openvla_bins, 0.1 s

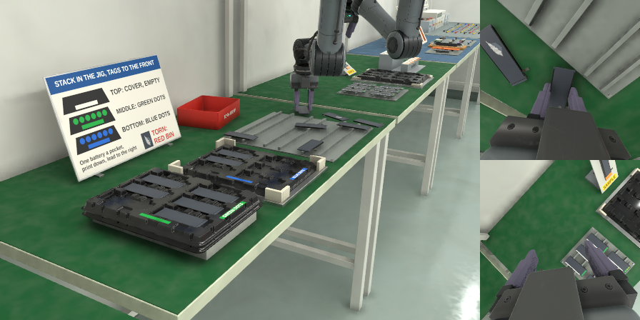R 407 -521 2093, -17 66 73, 93 -14 34, 94. L 228 -190 1813, 1 94 34, -100 0 2, 37. Base. Camera 481, 1 -93 -36

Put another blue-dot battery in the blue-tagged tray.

128 128 128 128 128 128 255 125 125 113 124 136 130 72 128 128 128
